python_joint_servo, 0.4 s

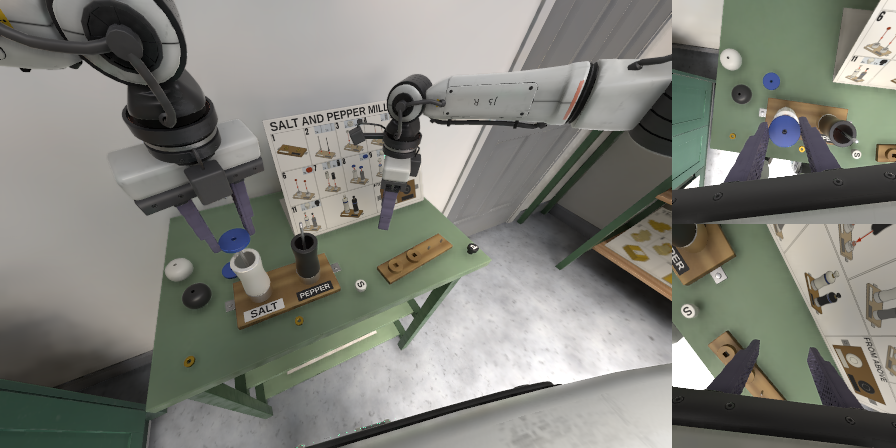R joints 108 38 -113 87 -75 79 -19, 518 -221 85, 0 0 -100, 90 -43 0, 72. L joints 127 26 -107 110 -68 83 -76, 412 97 199, 16 8 -98, 46 -89 0, 45. Torso joints 359. Base. Camera 148 -17 468, 68 -14 -72, -21 -98 0
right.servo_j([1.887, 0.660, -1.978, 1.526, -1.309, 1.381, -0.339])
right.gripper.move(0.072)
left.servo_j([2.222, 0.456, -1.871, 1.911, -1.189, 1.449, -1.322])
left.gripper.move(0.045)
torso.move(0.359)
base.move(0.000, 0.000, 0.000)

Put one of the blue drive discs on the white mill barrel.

left.servo_j([2.218, 0.456, -1.874, 1.915, -1.195, 1.443, -1.318])
left.gripper.move(0.035)
